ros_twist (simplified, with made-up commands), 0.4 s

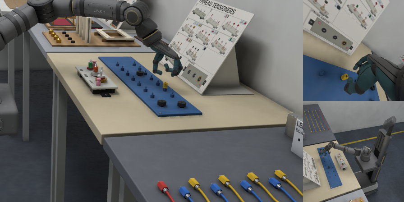R 623 -122 56, 0 0 -100, 89 -45 0, 15, tips 14 20 91, 14 59 92, 6 37 62. Base. Camera 35 -1536 470, 34 89 -31, 94 -33 8

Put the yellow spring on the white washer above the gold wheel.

twist: {linear: {x: 0.000, y: 0.004, z: -0.071}, angular: {x: 0.00, y: 0.00, z: 0.00}}
gripper: {position: 0.012}
thumb: {thumb_x: 0.001, thumb_y: 0.009, thumb_z: 0.000}
index: {index_x: 0.000, index_y: -0.008, index_z: 0.000}
middle: {middle_x: 0.000, middle_y: 0.000, middle_z: 0.000}
cmd_vel: {linear: {x: 0.000, y: 0.000}, angular: {z: 0.000}}
